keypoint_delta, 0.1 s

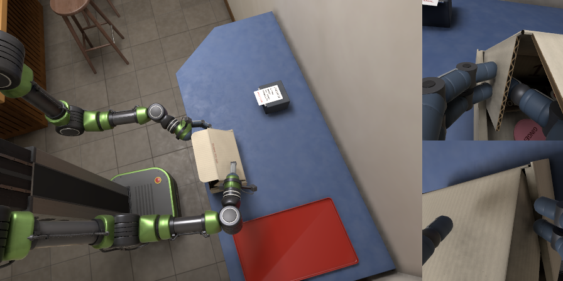R 4 1009 221, 8 85 52, 1 53 -85, 76, tips 0 -47 145, 12 46 146, -12 46 146. L -93 1012 411, 93 37 4, 8 -9 -99, 0, tips 0 11 143, 12 -3 143, -12 -6 144. Base. Camera 1137, -8 93 34, 100 9 0

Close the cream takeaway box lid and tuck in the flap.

R497517505500505494502498501t500500500i500500500m500500500 L500501500500501500500501500t500499500i500501500m500501500 B500500500
